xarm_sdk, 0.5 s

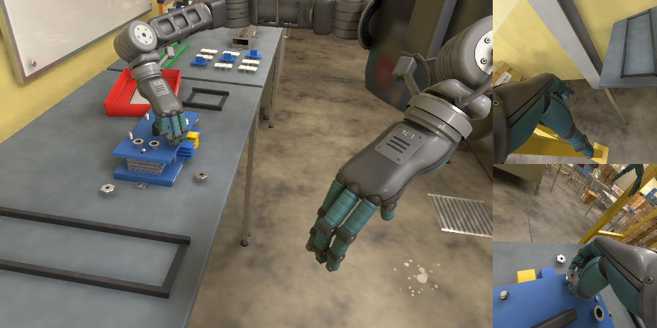R 519 -289 89, -1 -1 -100, -13 99 0, 21, tips 13 30 124, 24 67 125, 6 63 124, -10 41 63. L 497 235 229, 0 0 -100, -100 0 0, 96, tips 15 12 123, 21 -106 124, 4 -106 125, -12 -107 122. Base. Camera 792 433 533, -46 -69 -56, -85 53 5
right.set_servo_cartesian([519.3, -288.7, 89.4, -179.8, -0.6, -172.8])
right.set_gripper_position(182)
right.move_thumb(12.7, 29.7, 123.8)
right.move_index(24.3, 67.3, 125.2)
right.move_middle(6.1, 63.3, 124.5)
right.move_ring(-10.4, 40.7, 63.4)
left.set_servo_cartesian([496.7, 234.6, 229.3, 180.0, -0.1, -90.0])
left.set_gripper_position(850)
left.move_thumb(15.1, 12.0, 123.1)
left.move_index(21.1, -105.7, 124.2)
left.move_middle(4.0, -106.2, 125.3)
left.move_ring(-12.5, -106.9, 121.5)
base.move(0.0, 0.0, 0.0)

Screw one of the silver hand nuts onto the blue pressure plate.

right.set_servo_cartesian([517.5, -288.2, 88.1, -179.9, -0.6, -225.1])
right.set_gripper_position(43)
right.move_thumb(17.9, 47.1, 118.4)
right.move_index(22.3, 57.7, 123.1)
right.move_middle(6.1, 55.9, 121.4)
right.move_ring(-10.4, 41.2, 59.2)
left.set_servo_cartesian([496.2, 234.8, 229.1, 180.0, 0.0, -90.0])
